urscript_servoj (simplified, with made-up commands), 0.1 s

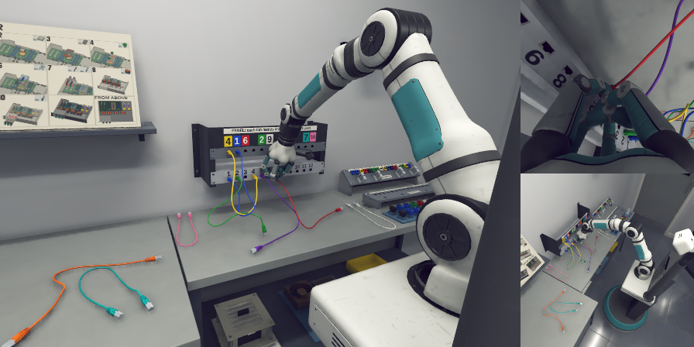R joints 3 29 90 6 41 -105, 727 -17 1016, 36 5 -93, -14 99 0, 6, tips 0 -3 139, -14 4 115, 6 10 139, -6 17 141, 21 8 90. Torso joints 654. Base. Camera -142 447 1308, 87 -40 -27, -41 -91 2
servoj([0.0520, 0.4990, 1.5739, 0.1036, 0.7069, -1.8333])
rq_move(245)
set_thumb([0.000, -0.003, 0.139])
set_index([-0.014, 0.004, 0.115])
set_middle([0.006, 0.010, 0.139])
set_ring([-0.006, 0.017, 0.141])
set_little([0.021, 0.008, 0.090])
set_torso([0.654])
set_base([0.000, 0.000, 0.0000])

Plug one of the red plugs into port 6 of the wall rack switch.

servoj([0.0439, 0.5034, 1.5669, 0.0788, 0.7070, -1.7745])
rq_move(255)
set_thumb([0.000, 0.013, 0.124])
set_index([-0.019, 0.006, 0.107])
set_middle([0.000, -0.001, 0.130])
set_ring([-0.005, 0.001, 0.133])
set_little([0.020, 0.007, 0.094])
set_base([0.000, 0.000, 0.0005])
